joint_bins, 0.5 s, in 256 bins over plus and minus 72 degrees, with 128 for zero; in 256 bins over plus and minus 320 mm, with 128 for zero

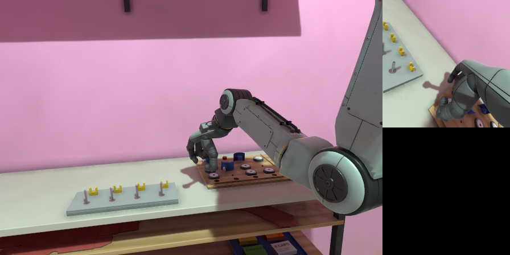R joints 73 8 102 7 -70 -11, 285 -521 60, 3 -6 -100, 47 -88 7, 28, tips 22 24 129, 22 89 131, 8 52 89, -13 48 79. Torso joints 646. Base. Camera 385 254 378, -9 -97 -23, -99 10 -4

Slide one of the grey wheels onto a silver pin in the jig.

151 140 113 128 129 128 62 128 128 128 128 128 128 128 128 128 128 128 128 128 128 128 128
